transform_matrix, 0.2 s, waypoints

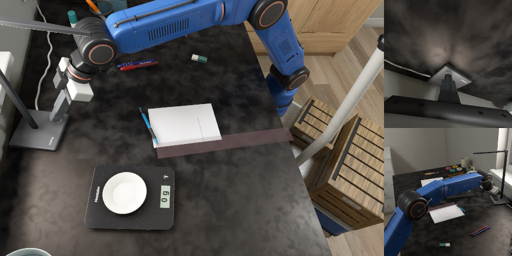R 715 849 39, 24 51 -83, -90 43 1, 0. Camera 223 1017 720, 21 -50 -84, -80 -59 14
matrix: -0.363 -0.901 0.238 0.715 -0.745 0.434 0.506 0.849 -0.559 0.006 -0.829 0.039; gripper: 0.000

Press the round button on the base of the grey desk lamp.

matrix: -0.359 -0.901 0.243 0.709 -0.748 0.434 0.501 0.837 -0.557 -0.002 -0.830 0.061; gripper: 0.040
